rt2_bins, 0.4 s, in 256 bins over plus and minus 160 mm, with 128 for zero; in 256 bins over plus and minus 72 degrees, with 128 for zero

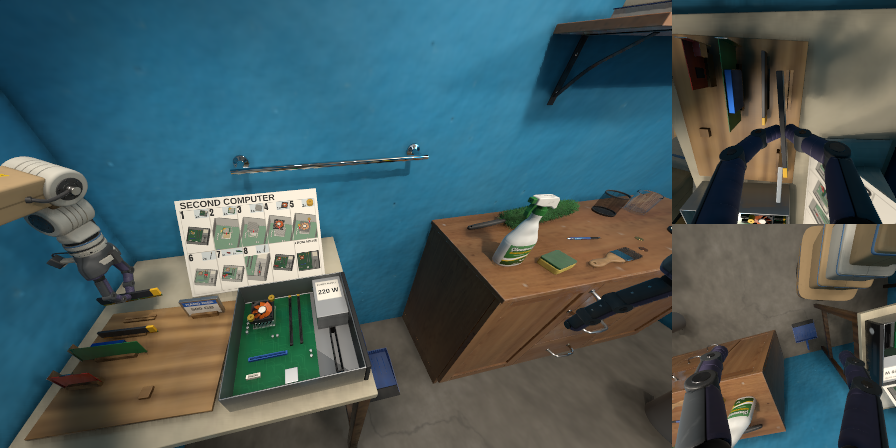R 299 -363 1109, 0 0 -100, 0 100 0, 126, tips 0 -74 146, 0 74 147. L 388 571 912, -4 -2 -100, 94 34 -5, 0, tips 0 7 145, 0 -9 145. Base. Camera 106 11 1392, 79 9 -61, 11 -99 0

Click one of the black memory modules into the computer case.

0 128 128 128 128 128 128 0 128 128 128 128 128 128 137 43 130 128 128 171 255 128 128 128 128 128 128 128 128 128
